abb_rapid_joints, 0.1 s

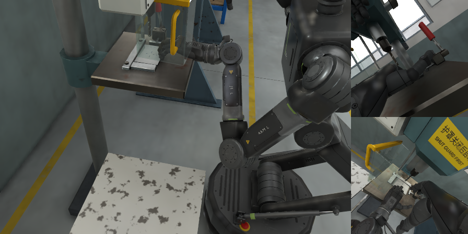R joints 138 21 -78 112 -83 102 -88, 369 -11 1120, 0 0 -100, 100 0 0, 96, tips 15 -12 123, 21 106 124, 4 106 125, -13 107 122, -28 104 102. L joints 35 4 -51 128 -35 -81 43, 488 -16 920, 70 -12 -70, -71 2 -71, 2, tips 111 -52 56, 20 -63 125, 4 -75 125, -12 -64 121, -28 -74 109. Torso joints 189. Camera 327 809 1420, 11 -72 -68, -98 -19 5
T_ROB_R: MoveAbsJ [137.8,21.0,-77.6,112.3,-83.2,101.5,-87.8], vmax, fine, tool0;
T_ROB_R: g_MoveTo 96.0;
T_ROB_R: Set_thumb [14.9,-12.0,123.1];
T_ROB_R: Set_index [21.1,105.6,124.2];
T_ROB_R: Set_middle [3.9,106.3,125.3];
T_ROB_R: Set_ring [-12.6,106.7,121.6];
T_ROB_R: Set_little [-28.2,104.3,102.2];
T_ROB_L: MoveAbsJ [34.5,3.6,-51.2,128.4,-34.5,-81.1,43.2], vmax, fine, tool0;
T_ROB_L: g_MoveTo 1.9;
T_ROB_L: Set_thumb [110.7,-52.1,55.7];
T_ROB_L: Set_index [19.9,-62.7,124.5];
T_ROB_L: Set_middle [4.0,-75.2,125.2];
T_ROB_L: Set_ring [-12.2,-63.7,120.9];
T_ROB_L: Set_little [-28.0,-73.6,109.2];
Set_torso [189.1];

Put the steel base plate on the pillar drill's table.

T_ROB_L: MoveAbsJ [34.5,3.7,-51.2,128.3,-34.4,-80.9,43.3], vmax, fine, tool0;
T_ROB_L: g_MoveTo 4.1;
T_ROB_L: Set_thumb [110.7,-52.2,55.7];
T_ROB_L: Set_index [25.0,-68.2,126.6];
T_ROB_L: Set_middle [4.0,-74.6,125.1];
T_ROB_L: Set_ring [-13.2,-69.2,123.4];
T_ROB_L: Set_little [-28.0,-73.5,109.3];
